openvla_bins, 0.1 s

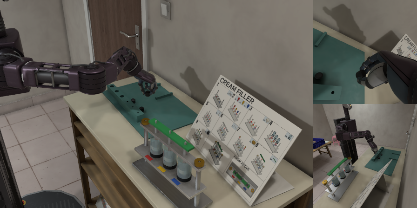R -38 -52 1444, 1 85 52, 99 -6 9, 15, tips 13 25 104, 20 53 105, 5 53 105, -8 34 48, -18 34 44. Base. Camera 862, -1 -85 -52

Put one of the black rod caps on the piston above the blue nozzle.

134 133 108 128 136 133 1 128 128 128 128 128 128 128 128 128 128 128 128 128 128 128 128 128 128
